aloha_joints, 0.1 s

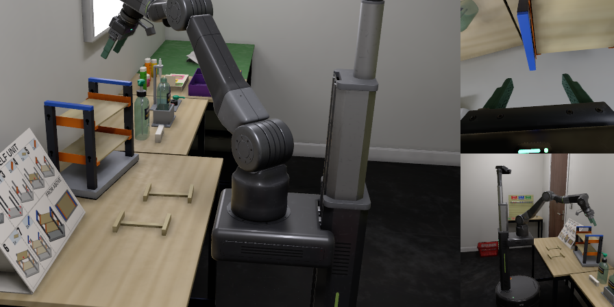R joints 48 56 24 18 76 142, 594 -579 1183, 50 -9 -86, 18 98 0, 84. Torso joints 525. Base. Camera 36 1462 1669, 7 -92 -37, -100 -8 3
[0.835, 0.981, 0.419, 0.323, 1.321, 2.477, 0.76, 0.525, 0.000, 0.000, 0.000]

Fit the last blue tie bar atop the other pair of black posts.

[0.836, 0.959, 0.421, 0.322, 1.345, 2.483, 0.82, 0.525, 0.000, 0.000, 0.000]
